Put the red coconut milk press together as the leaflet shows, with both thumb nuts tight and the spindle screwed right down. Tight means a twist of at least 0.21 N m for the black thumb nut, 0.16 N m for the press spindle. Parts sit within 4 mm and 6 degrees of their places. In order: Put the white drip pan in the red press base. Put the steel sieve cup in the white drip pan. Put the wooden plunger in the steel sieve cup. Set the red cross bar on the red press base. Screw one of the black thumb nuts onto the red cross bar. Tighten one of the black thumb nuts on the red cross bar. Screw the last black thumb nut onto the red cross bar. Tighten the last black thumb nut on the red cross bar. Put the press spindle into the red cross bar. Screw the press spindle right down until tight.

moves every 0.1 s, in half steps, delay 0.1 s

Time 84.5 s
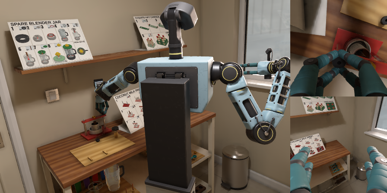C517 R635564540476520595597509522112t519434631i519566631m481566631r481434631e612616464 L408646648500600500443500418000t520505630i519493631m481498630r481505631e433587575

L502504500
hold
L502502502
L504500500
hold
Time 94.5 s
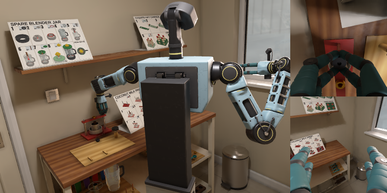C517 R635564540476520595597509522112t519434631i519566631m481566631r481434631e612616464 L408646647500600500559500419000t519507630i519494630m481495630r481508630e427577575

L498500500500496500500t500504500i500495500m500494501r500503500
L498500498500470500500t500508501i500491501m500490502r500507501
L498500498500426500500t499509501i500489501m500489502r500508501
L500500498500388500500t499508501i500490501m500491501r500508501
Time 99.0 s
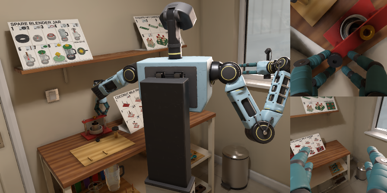C517 R634564541476520595597509522112t519434631i519566631m481566631r481434631e612616464 L408647648499600502400499505032t517526632i519477632m481488629r481512629e428584572

L503492488496486496500m500502499r500498499
L503490488496458496500
L505490488498426498500
L505490486498398498500e508514501
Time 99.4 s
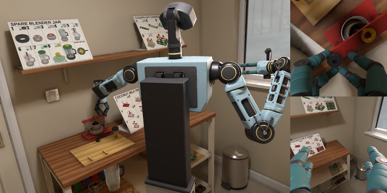C517 R634564541477520595597509522112t519434631i519566631m481566631r481434631e612616464 L408647648501600500400501497034t515526632i519477632m481493627r481508627e429584573

L505490484498384498500
L505492482498380498500
L505494484498384498500t504487496i500518494m500502499r500498499
L507498487498414498500m500503499r500497499
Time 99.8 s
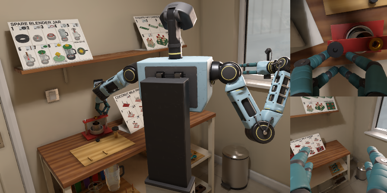C517 R634564541476520595597509522112t519434631i519566631m481566631r481434631e611616464 L408646647500600501417501444023t516520630i519480631m481493627r481508627e430586572

Lt503494498i500509497
L504496498500500500500t501504503i500493503m500489504r500510504
L506496498t501505503i500491504m500489504
Lt502505503i500489504
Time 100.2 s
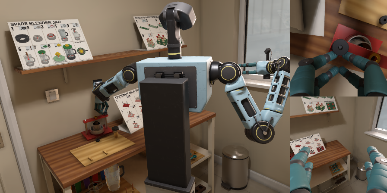C517 R634564541476520595597509522112t519434631i519566631m481566631r481434631e612616465 L407646646501600500442501419008t518514629i519490628m481492627r481508628e430587572

Lt502503502i500493503
hold
Li500502500
L498498498t500498499i500504499
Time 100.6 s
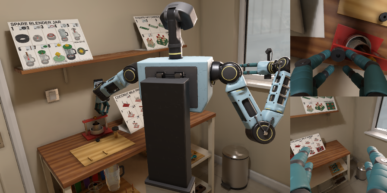C517 R635564540476520595597509522112t519434631i519566631m481566631r481434631e612616464 L408646646500600501437501422027t519520633i519477633m481483631r481517631e430586572

L496500502t499498499i500505499
L494498504i500506498
L494498504t499498499i500507498
L494498504i500508498
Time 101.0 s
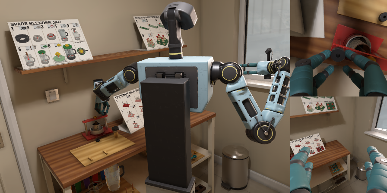C517 R634564540476520595597509522112t519434631i519566631m481566631r481434631e612616464 L408646647501600500437501423026t519519632i519477633m481483631r481517631e430586573

L492498507t499497499i500508498
Li500509497
L494498504t499496498
Lt499495498i500509497
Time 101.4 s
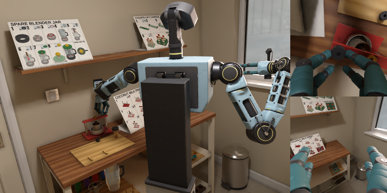C517 R635564540476520595597509522112t519434631i519566631m481566631r481434631e612616464 L407646647501600500437501423024t519520632i519480632m481483631r481517631e431585575

hold
Lt500496499i500507498m500501500r500498500
Lt500494498i500509497m500506498r500493498
L498500498500500500500t500491497i500514495m500511496r500488496
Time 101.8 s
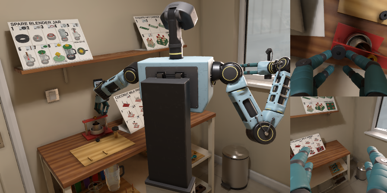C517 R635564540476520595597509522112t519434631i519566631m481566631r481434631e612616464 L407646648501600500437501423024t519520631i519480632m481483631r481516631e431585575

Lt500490496i500515494m500512495r500488495
Lt500490497m500509497
Lr500496498
L500500498i500515495m500502499
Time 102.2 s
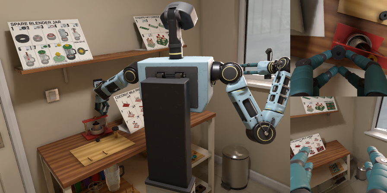C517 R635564540476520595597509522112t519434631i519566631m481566631r481434631e612616464 L407646647501600500437500422023t519519631i519480631m481493627r481506627e431585575

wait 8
Lt500495499i500508498m500501500r500499500
Lt499500500i500501500m500500501r500501500
Lt500502500i500498500m500498500r500502500
Lt500504500i500496500m500496500r500504500
Lt500508499i500492499m500488501r500513501
Lt500508500m500486503r500515503
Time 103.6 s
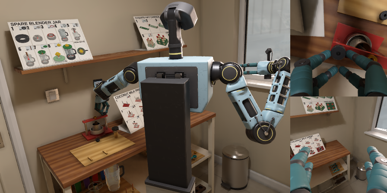C517 R634564540476520595597509522112t519434631i519566631m481566631r481434631e612616464 L407646647501600500437500422029t519522631i519477631m481490628r481509628e431586575

Lt500503500i500497500m500487503r500514503
Lm500491502r500509502
Lm500494501r500506501
hold
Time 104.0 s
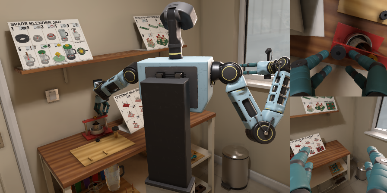C517 R634564540476520595597509522112t519434631i519566631m481566631r481434631e612616464 L407646648501600500437500423038t519527631i519473631m481477631r481524630e431586575

L502496496500496500500
L506496494500490500500
L511496489500484502500
L517498483500478502500
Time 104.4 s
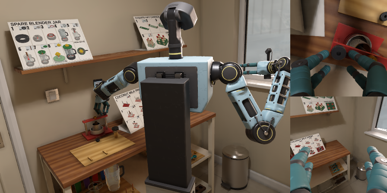C517 R634564540476520595597509522112t519434631i519566631m481566631r481434631e612616464 L408646647500600500440500420037t519527631i519473631m481474631r481526631e431586574

L521498480500476502500
L519498481500478500500m500499500
L515498485500484500500
hold
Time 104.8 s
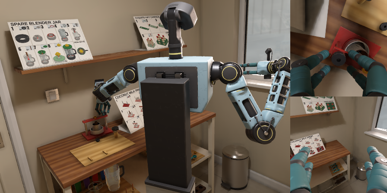C517 R634564540476520595597509522112t519434631i519566631m481566631r481434631e612616464 L410646645499600500449500414037t519527631i519473631m481474631r481526631e430588571

hold
L502498498
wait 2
Lt500495500i500505500m500505500r500496500
L502498498
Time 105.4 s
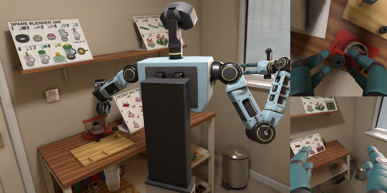C517 R634564540476520595597509522112t519434631i519566631m481566631r481434631e612616464 L411646644499600500452500413037t519527631i519473631m481473631r481526631e429588570

L502498498500502500500t500495500i500506500r500496500
L504498498t500495500i500506500m500504500r500496500
L504498498500504500500t500495500i500506500m500504500r500496500
Lt500495500i500506500m500504500r500496500
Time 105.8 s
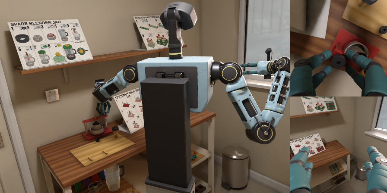C517 R634564540476520595597509522112t519434631i519566631m481566631r481434631e612616464 L411646644499600500451500413024t519520631i519480631m481479631r481521631e429588570

L502498496500504498500t500495500i500506500m500504500r500496500
L502498496t500495500i500506500m500504500r500496500
Lt500495500i500506500m500504500r500496500
L502500498500510500500t500495500i500505500m500504500r500496500
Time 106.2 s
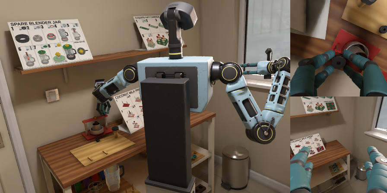C517 R634564540476520595597509522112t519434631i519566631m481566631r481434631e612616464 L412646644500600500449500414011t519514631i519487631m481483631r481517631e429588570

L502500498500548500500t500496500m500504500r500496500
L502498498502592500500m500504500r500496500
L500498498502624500500t499500500m500504500r500496500
L500498498500640500500t500499500i500503499m500501500r500499500e490482499
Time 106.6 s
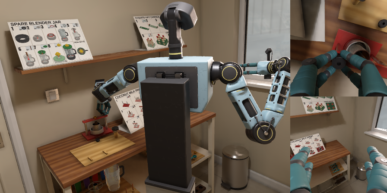C517 R634564540476520595597509522112t519434631i519566631m481566631r481434631e612616464 L412646644500600500433500426004t519510631i519489632m481487631r481514631e429587570

L500498498500646500500t500496498i500507497m500505498r500494498
L502498498500648500500t500492497i500512495m500509496r500490496
L502498498500648500500t500491496i500513494m500511495r500488495
L500498498500648500500i500513494
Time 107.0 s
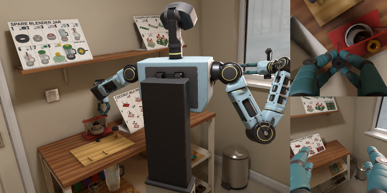C517 R634564540476520595597509522112t519434631i519566631m481566631r481434631e612616464 L412646644500600500400500496000t519508630i519492631m481491630r481510630e427584569

L500498498500648500500e494486500
L502496498500648500500m500507497
L502496498502646500500t499494498i500511495r500493497
L502496498502646500500t499495498
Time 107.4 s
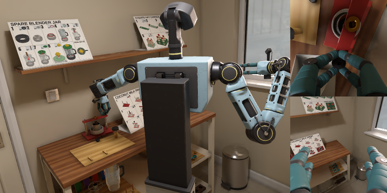C517 R634564540476520595597509522112t519434631i519566631m481566631r481434631e612616464 L412646644500600499429501570000t519506630i519493630m481493629r481508629e425581570

L502498498500648500500m500506497
L502498498500648500500i500510496m500505498r500494497e496486504
L502496498500648500500t500496498i500508496m500504498r500496498
L502496498500648500500t500497499i500508497m500503499
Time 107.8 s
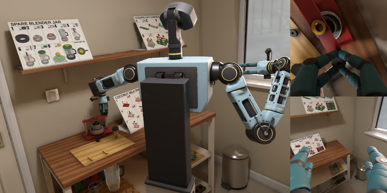C517 R634564540476520595597509522112t519434631i519566631m481566631r481434631e612616465 L412646644500600499503501600000t519506630i519493630m481493629r481508630e424578570

L502498498500648500500i500507497r500497499e496488502
L502498498500648500500m500503499
L502498498500648498500m500503499
L502498498500648498500t499498499i500506497m500502499r500497499e498492500
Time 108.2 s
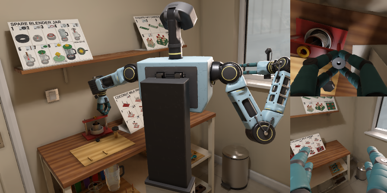C517 R634564540476520595597509522112t519434631i519566631m481566631r481434631e612616464 L412646644499600499575501566000t519506630i519493631m481493629r481509630e424576570

L502498498500648498500i500505498m500501499r500498499
L502498498502648500500t499499499r500499499
L502498498502648500500
L502498498500640500500t500497499i500506497m500504499r500496498e500496496
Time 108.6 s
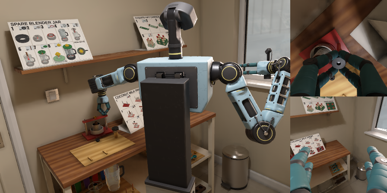C517 R634564540476520595597509522112t519434631i519566631m481566631r481434631e612616464 L412646644500600500599500490000t519507630i519492631m481492629r481509630e423575570

L502498498500602500500t500495498i500510495m500508497r500492497
Lt500494497i500511494r500491496
Lt500493497i500513494m500508496
Lt499495498i500511495m500507497
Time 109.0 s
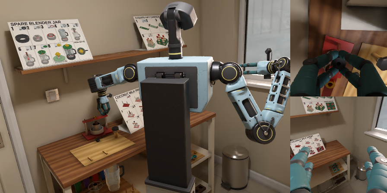C517 R634564540476520595597509522112t519434631i519566631m481566631r481434631e612616464 L412647644500600500575500433000t519506630i519493630m481493629r481508629e423574570

L502496496500502500500t499495498m500508497
hold
hold
hold
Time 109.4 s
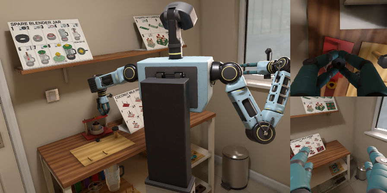C517 R634564540476520595597509522112t519434631i519566631m481566631r481434631e612616464 L412647644500600500573500431000t519506630i519493630m481493629r481508629e423574570

L504496498500498500500t500496498i500509496m500505497r500494497
L502496498500496500500t500502500i500501499m500499500r500500499
L502496498500494500500t500509501i500493500m500492501r500507501
L502496496500494500500t499511501i500490501m500490502r500509502
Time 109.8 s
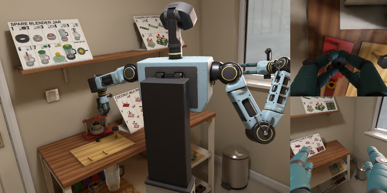C517 R634564540476520595597509522112t519434631i519566631m481566631r481434631e612616464 L412646644500600500574500432000t519507630i519492630m481492629r481509629e423574570

L504498496500492500500t499511501i500489501m500489502r500509502
L502498498500486500500t500506501m500491502
L502498498500450500500t500501500i500497500m500496500r500502500
L500496498500408500500m500499500
